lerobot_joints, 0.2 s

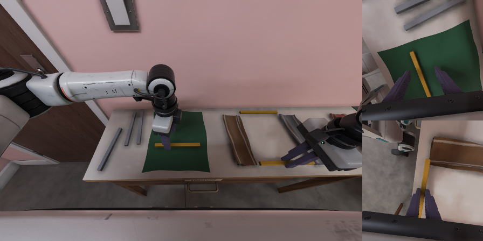R joints 90 93 -95 134 86 -87 -51, 290 -373 852, -1 0 -100, 100 2 -1, 13. L joints 84 23 -89 108 -96 91 -16, 389 45 847, 0 0 -100, 98 -19 0, 72. Torso joints 310. Base. Head 0 52. Camera 145 0 1271, 61 0 -79, 0 -100 0
{"right_j1.pos": 89.7, "right_j2.pos": 93.4, "right_j3.pos": -95.0, "right_j4.pos": 133.9, "right_j5.pos": 86.4, "right_j6.pos": -86.7, "right_j7.pos": -50.6, "right_grip.pos": 10, "left_j1.pos": 83.9, "left_j2.pos": 22.7, "left_j3.pos": -88.7, "left_j4.pos": 107.9, "left_j5.pos": -95.8, "left_j6.pos": 90.7, "left_j7.pos": -15.8, "left_grip.pos": 56, "t1.pos": 309.6, "forward.pos": 0.0, "left.pos": 0.0, "turn_left.pos": 0.0, "pan.pos": 0.0, "tilt.pos": 52.1}

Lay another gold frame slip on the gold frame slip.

{"right_j1.pos": 88.9, "right_j2.pos": 85.1, "right_j3.pos": -93.8, "right_j4.pos": 135.1, "right_j5.pos": 86.8, "right_j6.pos": -86.8, "right_j7.pos": -41.2, "right_grip.pos": 8, "left_j1.pos": 84.5, "left_j2.pos": 26.1, "left_j3.pos": -88.5, "left_j4.pos": 108.3, "left_j5.pos": -95.2, "left_j6.pos": 90.6, "left_j7.pos": -27.8, "left_grip.pos": 56, "t1.pos": 309.7, "forward.pos": -0.1, "left.pos": 0.0, "turn_left.pos": 0.0, "pan.pos": 0.0, "tilt.pos": 52.1}
